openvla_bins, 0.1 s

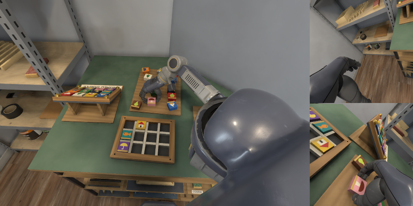R -18 -15 751, 0 66 75, -100 -1 1, 44, tips 15 17 125, 24 75 126, 7 76 126, -10 40 66, -21 39 60. L -482 298 253, 0 66 75, 68 55 -48, 96, tips 15 12 123, 21 -106 124, 4 -106 125, -13 -107 122, -28 -104 102. Base. Head -43 49. Camera 591, 0 -66 -76

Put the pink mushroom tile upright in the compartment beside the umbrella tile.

128 128 128 128 128 128 95 128 129 128 128 127 128 128 127 128 128 128 128 128 128 128 128 128 128 128 128 128 255 128 128 128 128 128 128 128 128 128 128 128 128 128 128 128 128 128 128 128 128
